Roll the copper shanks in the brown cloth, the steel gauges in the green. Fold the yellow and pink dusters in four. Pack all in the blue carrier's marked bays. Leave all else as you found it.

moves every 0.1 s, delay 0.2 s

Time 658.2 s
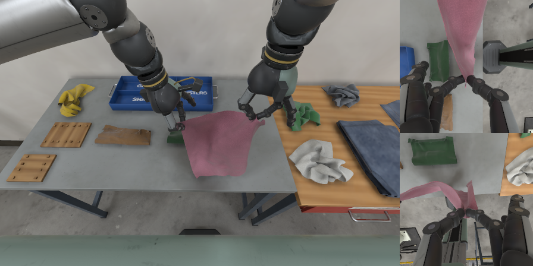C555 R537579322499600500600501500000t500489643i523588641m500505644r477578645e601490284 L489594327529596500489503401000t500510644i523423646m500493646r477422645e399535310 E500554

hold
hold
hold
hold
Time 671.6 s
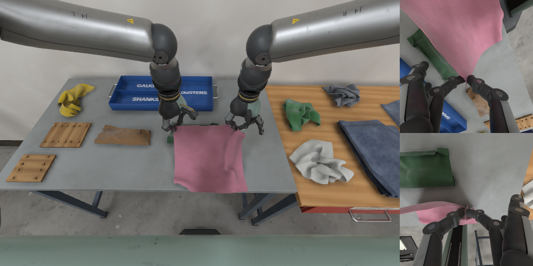C555 R537621344500600500600500500000t500489643i523588641m500505644r477578645e593514308 L480620344500600500439500421000t500509644i523423646m500493646r477422645e419519314 E500554

R500468481 L500468481
R500470479 L500470479
R500470478 L500470477e496477485
R500469476 L500469475e498471481
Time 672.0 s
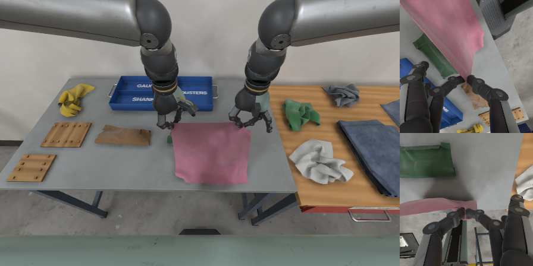C555 R537606337500600500600500500000t500489643i523588641m500505644r477578645e597506302 L480606337500600501439500421000t500509644i523423646m500493646r477422645e415511309 E500554

R500470474 L500469474e497476482
R500472475 L501472475
R500475478e504486484 L500475478
R499481484 L500481483
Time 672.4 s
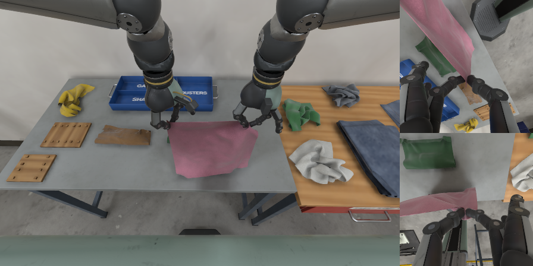C555 R538593327500600500600500500000t500489643i523588641m500505644r477578645e602500294 L480593326500600501439500421000t500509644i523423646m500493646r477422645e413500301 E500554

R499488489 L499488489
L500494495
R500499498 L500498498
hold
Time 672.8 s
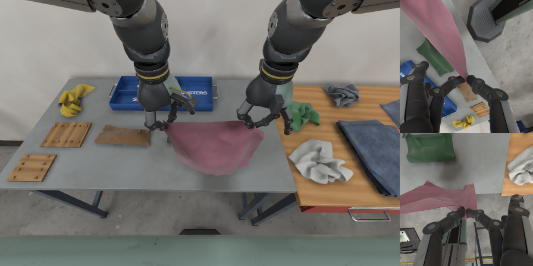C555 R538585320500600500600500500000t500489643i523588641m500505644r477578645e604495289 L480585319500600501439500421000t500509644i523423646m500493646r477422645e411496297 E500554

hold
hold
hold
B493500500
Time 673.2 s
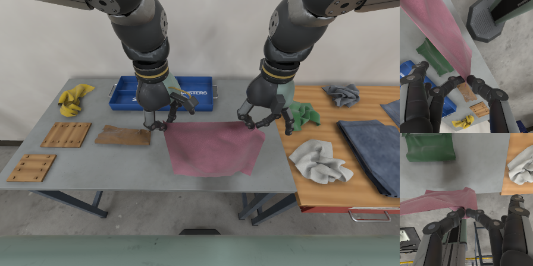C555 R538585319500600500600500500000t500489643i523588641m500505644r477578645e604495288 L480584319499600500439500421000t500509644i523423646m500493646r477422645e410496297 E500554

R500499499 B479499501
B467498501
B465498501
B475498501
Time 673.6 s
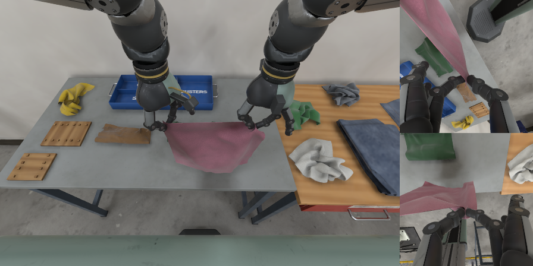C555 R538585318500600499600500500000t500489643i523588641m500505644r477578645e604495286 L480585318500600500439499421000t500509644i523423646m500493646r477422645e411496294 E500554

hold
hold
hold
hold
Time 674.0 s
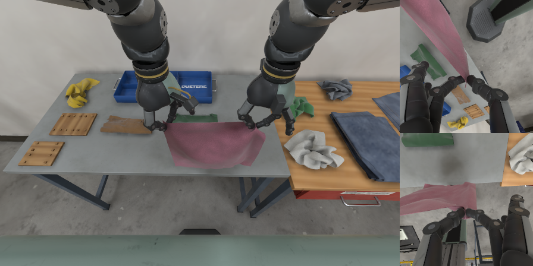C554 R538584320500600501600500500000t500489643i523588641m500505644r477578645e603495293 L480583320499600502439501421000t500509644i523423646m500493646r477422645e410496302 E500554

hold
hold
hold
hold
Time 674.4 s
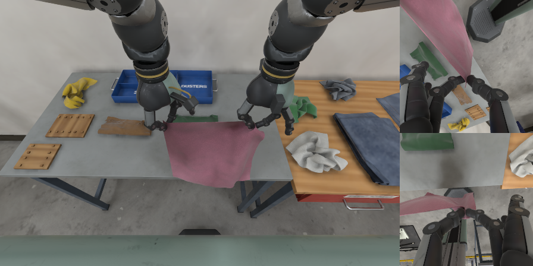C555 R538585318500600499600500500000t500489643i523588641m500505644r477578645e604495286 L480585318499600500439499421000t500509644i523423646m500493646r477422645e411496295 E500554

hold
hold
hold
R499499489 L499499489
